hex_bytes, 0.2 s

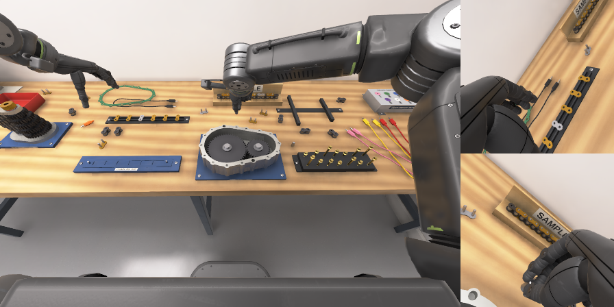R 21 348 444, 0 100 0, 13 0 99, 0, tips 12 34 104, 20 45 105, 5 48 105, -9 36 47, -18 35 43. L -356 278 415, 1 100 0, -39 0 -92, 81, tips 13 10 103, 18 -89 104, 3 -90 105, -11 -90 102, -24 -88 86. Base. Head 0 53. Camera 1350, 0 80 60, 100 0 0

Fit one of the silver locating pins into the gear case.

8057FF800800800800FFF8008008008008008008008008008008008008008008007FB80280280080080000080080080080080080080080080080080080080080080079495D7FE800800
